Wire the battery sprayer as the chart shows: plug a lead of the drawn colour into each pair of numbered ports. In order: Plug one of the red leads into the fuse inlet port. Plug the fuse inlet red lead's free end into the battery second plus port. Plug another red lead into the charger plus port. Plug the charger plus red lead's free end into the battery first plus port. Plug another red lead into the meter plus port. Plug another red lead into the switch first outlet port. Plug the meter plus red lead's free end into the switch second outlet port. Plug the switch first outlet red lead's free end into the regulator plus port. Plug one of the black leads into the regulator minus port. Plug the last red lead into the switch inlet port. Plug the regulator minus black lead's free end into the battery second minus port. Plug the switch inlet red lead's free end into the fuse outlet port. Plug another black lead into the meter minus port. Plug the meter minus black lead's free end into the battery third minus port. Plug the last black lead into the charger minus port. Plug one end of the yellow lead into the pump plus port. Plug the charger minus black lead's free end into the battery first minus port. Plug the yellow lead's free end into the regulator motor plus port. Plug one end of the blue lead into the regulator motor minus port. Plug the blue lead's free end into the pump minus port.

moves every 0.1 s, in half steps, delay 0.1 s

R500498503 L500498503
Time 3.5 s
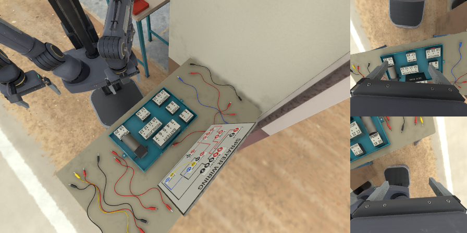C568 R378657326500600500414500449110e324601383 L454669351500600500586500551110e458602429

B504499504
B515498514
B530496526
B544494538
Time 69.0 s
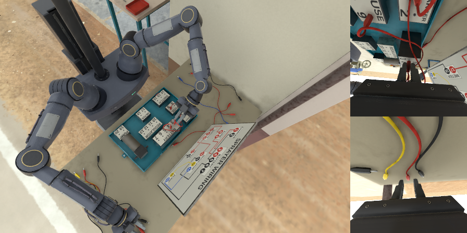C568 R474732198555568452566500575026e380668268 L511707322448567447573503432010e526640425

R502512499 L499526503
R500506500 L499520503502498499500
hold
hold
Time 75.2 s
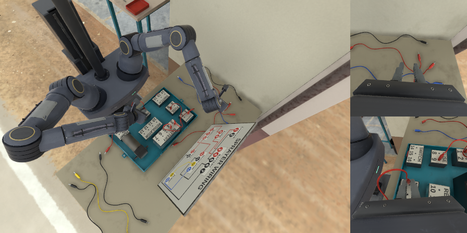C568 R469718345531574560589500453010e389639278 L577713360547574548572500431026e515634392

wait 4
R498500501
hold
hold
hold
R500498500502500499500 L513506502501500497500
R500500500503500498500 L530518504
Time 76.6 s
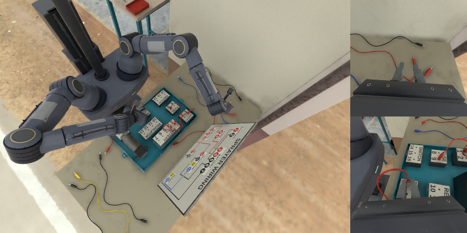C568 R469719345532573561588500453010e389641277 L591722361549570551572500430026e519646387

R499510503 L543544508
R498508501 L521538509501500497500
R498506501 L506520503
hold
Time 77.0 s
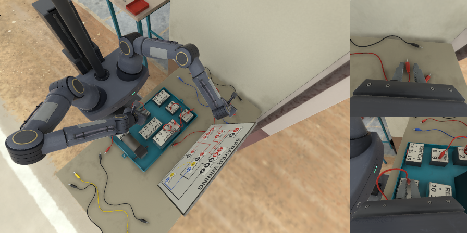C568 R469721345532572561589500453010e389642277 L597730362551569552572500430026e522654385

hold
hold
hold
R498510501 L500506504502500499500
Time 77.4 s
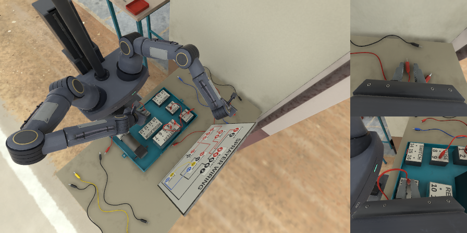C568 R469721345532572561589500453010e389642277 L597730362551569552572499430026e522654385

R498518501 L501514506
R498522501 L501516506
R498522501 L499512503
R498520501
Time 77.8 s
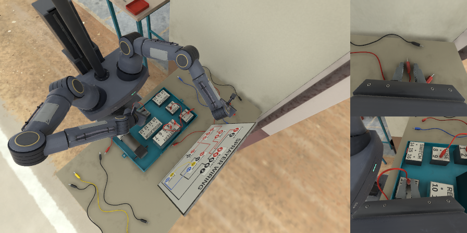C568 R469723345533571562589500454010e389644276 L597733363551568553572500430026e522656385

L500502500
hold
L501500502500498500474
hold
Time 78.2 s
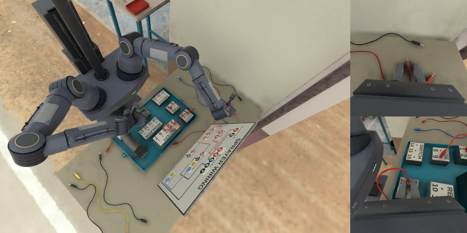C568 R469723345533571562589500454010e389645275 L597734363551568553572500431026e522657384

hold
hold
hold
hold
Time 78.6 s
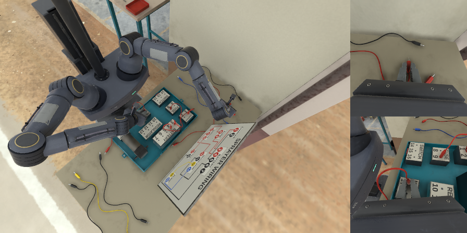C568 R469723345533571562589500454010e389645275 L597734363551568553572500431010e522657384

hold
hold
R498514501
R498504501 L498498501
R498498501
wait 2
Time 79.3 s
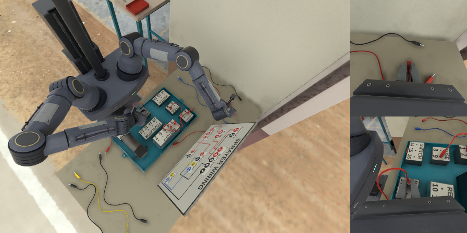C568 R469723345532572561589500453010e390643276 L597734363551568553572500431010e522657384

hold
R498498501500500500510
R498498501500500500507
hold
hold
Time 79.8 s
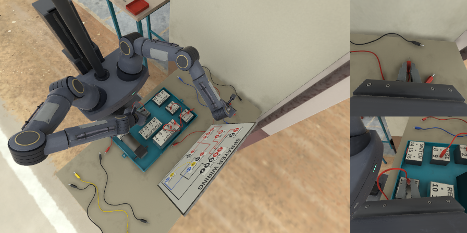C568 R469723345532572561589500453016e390643276 L597734363551568553572500431010e522657384

hold
hold
R498490497 L498488501
R495474491 L498470501
R490456487496500500500 L495446498500502500500
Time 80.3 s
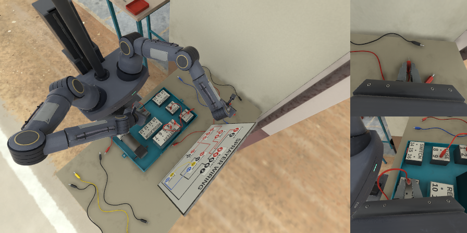C568 R469721344532573561589501453017e388641277 L597732363551568553572500431010e522655385

R487440482489502504500 L489424497500504500500e491456517
R487434477480504509500 L484406495500504500500e486446520
R486434471472504516500 L479394496502504499500e480440518
R484450459467504519500 L475390493502506499500
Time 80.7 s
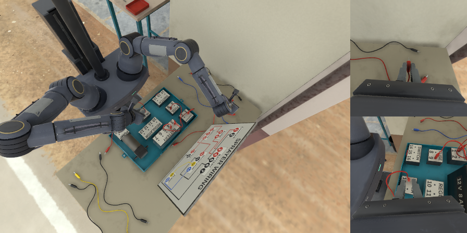C568 R467709340529580552588499452017e382627286 L595716362552568552570500429010e519643389

R482474444467506519500 L476388495502506499500
R480496433467506519509 L475392493502504499500
R481504426466506521500 L474388491502504499500
R482508427466504521500 L473388492502506499500
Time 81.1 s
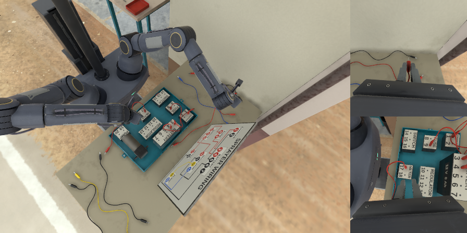C568 R463704327519594530586500448017e382617296 L590692360555567550568500426010e512631392

R480508428468504520500 L473390492502506499500
R481506426465506520500 L473388492501504497500
R482506427466506521500 L473390492501504497500
R483506429468506520500 L474390494502504499500
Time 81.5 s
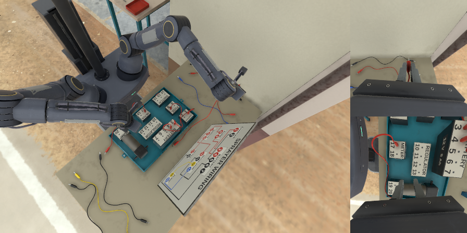C568 R459706312505600507584500445026e387615299 L585669358558566549565500424010e505623394

R482508427468506520500 L474388494502504499500
R481510430469504522500e535512492 L477390499502504499500e482488496
R481512430467504523500e540516489 L481390506501504497500
R481520430467506523500 L491392521
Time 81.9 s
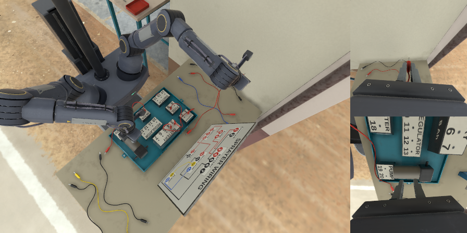C568 R456708296488598484582500442026e394616298 L580646357559565547562500421010e501619394

R484528435467506523500 L504396539500502500500
R487532448474504519500 L514416561499502503500
R491528459480502514500 L519434583496504505500
R492518477490502506500 L503472590491504512500
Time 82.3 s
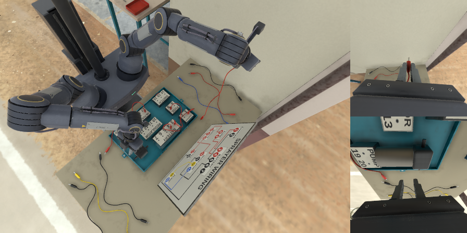C568 R453714283473590465579500439026e403620296 L581626367560566546561500420010e499616398

R494508490495500503500 L472508589482506521500
L443540569479508528500
L423556550478508531500
L415566532479508532500
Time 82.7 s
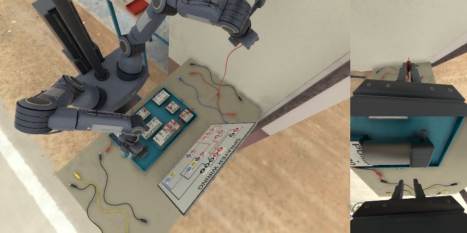C568 R452716281471588462579500439026e404621295 L574630383550580534556499417010e494607421

L414568519480508534500
L414572510478510535500
L420568501480508534500
L421570494480508534500
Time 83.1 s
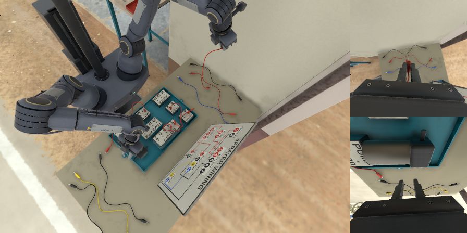C568 R452716281471588462579500439026e404621295 L557644387532593518551500414010e486604434

L422572489480508534500
L423570486482508533500
L426570482483508535500
L425572481483508535500
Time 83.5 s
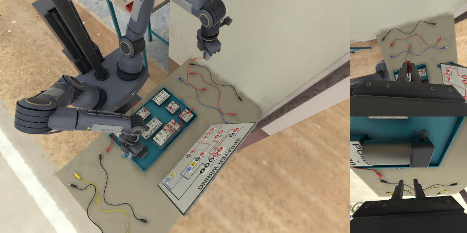C568 R452716281471588462579500439026e404621295 L541660384508600504546500411010e482603439

L426572480483508535500
L426570482483508535500
L426570480483508535500
L426572480486508536500
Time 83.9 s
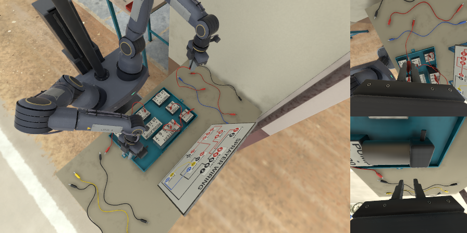C568 R452716281471588462579500439026e404621295 L526675380483598492541500409010e483603440

L425574481486508536500
L426570482486508536500
L425570481486508536500
L428570479487508535500
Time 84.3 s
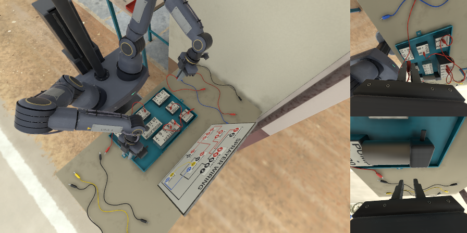C568 R452716281471588462579500439026e404621295 L510691375457589484535500406010e489606437

L427574481487508535500
L436576484489508529500
L452576488494504517500
L465568490496502509500
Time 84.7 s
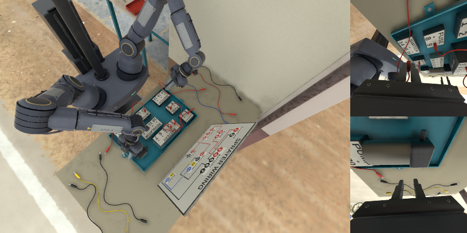C568 R452716281471588462579500439026e404621295 L496707371437575481529500404010e502613431

L479552496
L488532500500500500500
L496514500
hold
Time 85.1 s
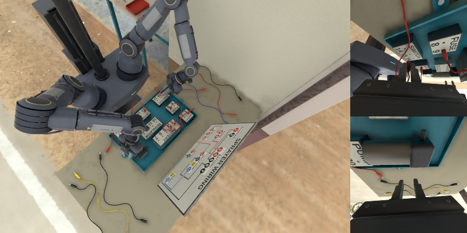C568 R452716281471588462579500439026e404621295 L492717370435573480529500404010e507616429

hold
L498498501
R491502505 L497500499
R478506510 L498504497498500501500
R459512516500498500500 L498506497
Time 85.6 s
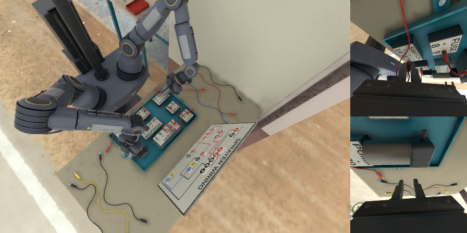C568 R451716282471588462579500439026e403621295 L492717370435573480529500404010e507617429

R439518525500496500500 L499508498
R423522534500494500500 L498508501
R413524538500492500500 L498508501
R412528536500492500500e463488507 L498508501
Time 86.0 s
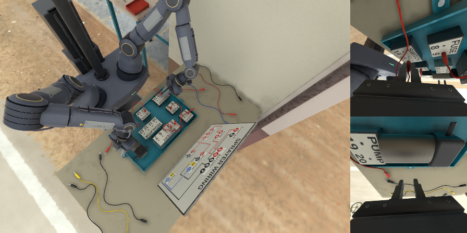C568 R438720287472588461581500442026e395616298 L492719369435573480529500404010e508618428

R423532530500494500500 L498508501e513512502
R441534522500496500500 L498508501e511510503
R465536511 Le504506500
R483528503501498502500 L498502501500500500500
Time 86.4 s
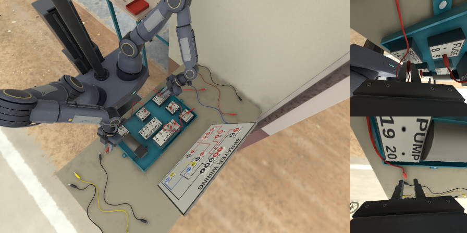C568 R423727293474588459584499445026e392616297 L492721369434573480529500404010e510619428

hold
hold
hold
R498510497500496500500 L498508501
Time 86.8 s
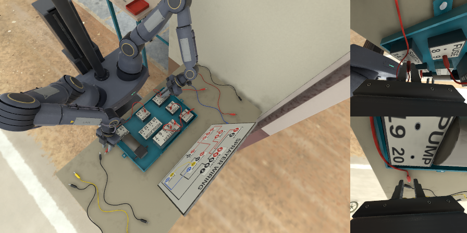C568 R422730293474588460584500446026e393617296 L492721369434573480529500404010e510619428

R497520495499494498500 L498518501
R496522498 L500522500
R497514499500498500500 L498520501
L500520500
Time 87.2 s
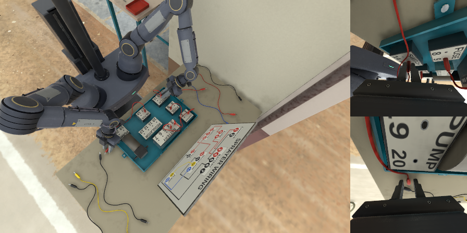C568 R422734292475588459586500448026e395620294 L492723369433571480529500404010e512621428

hold
hold
R500498500500500500474
hold
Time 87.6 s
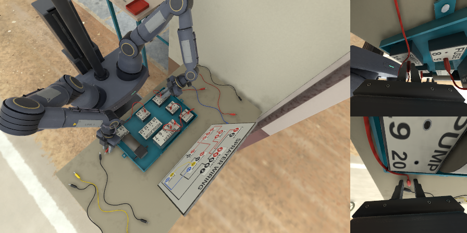C568 R422734292475588459586500449026e395620294 L492723369432571480528500404010e512622428

hold
hold
hold
hold
